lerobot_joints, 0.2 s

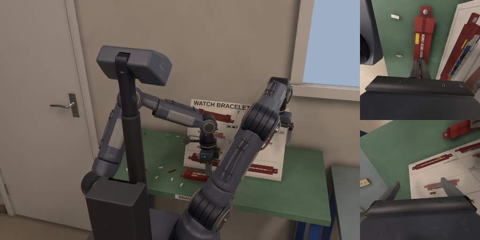R joints 18 13 11 77 -22 88 7, 441 -379 181, 0 0 -100, 26 97 0, 110. L joints -38 47 19 88 -24 66 -23, 348 -139 39, -5 -5 -100, 100 0 -5, 5. Torso joints 483. Base. Camera -766 -379 887, 84 27 -47, 29 -96 -3
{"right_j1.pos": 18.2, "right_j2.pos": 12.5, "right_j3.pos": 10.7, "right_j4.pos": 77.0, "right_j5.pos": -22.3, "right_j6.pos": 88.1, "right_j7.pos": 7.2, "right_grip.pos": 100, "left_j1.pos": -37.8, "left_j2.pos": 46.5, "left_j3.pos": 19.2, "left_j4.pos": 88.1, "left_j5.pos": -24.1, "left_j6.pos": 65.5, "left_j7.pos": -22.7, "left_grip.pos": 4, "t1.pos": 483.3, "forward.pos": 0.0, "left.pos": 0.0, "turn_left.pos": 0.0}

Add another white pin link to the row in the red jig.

{"right_j1.pos": 18.2, "right_j2.pos": 12.5, "right_j3.pos": 10.7, "right_j4.pos": 77.0, "right_j5.pos": -22.3, "right_j6.pos": 88.1, "right_j7.pos": 7.2, "right_grip.pos": 100, "left_j1.pos": -37.3, "left_j2.pos": 46.9, "left_j3.pos": 19.3, "left_j4.pos": 88.4, "left_j5.pos": -24.0, "left_j6.pos": 64.7, "left_j7.pos": -23.0, "left_grip.pos": 0, "t1.pos": 483.4, "forward.pos": 0.0, "left.pos": 0.0, "turn_left.pos": 0.0}
